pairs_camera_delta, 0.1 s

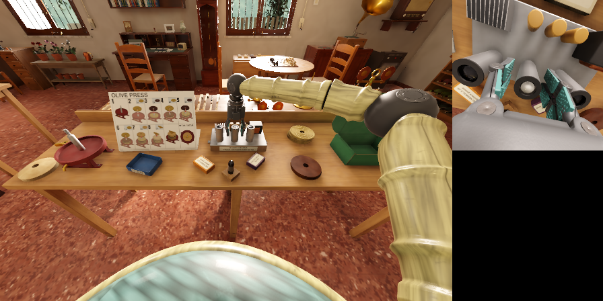R 45 -101 777, 0 73 68, 100 0 0, 60. Camera 562, 0 -73 -68

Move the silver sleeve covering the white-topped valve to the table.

position x=+1 y=+0 z=+0 grip=-34
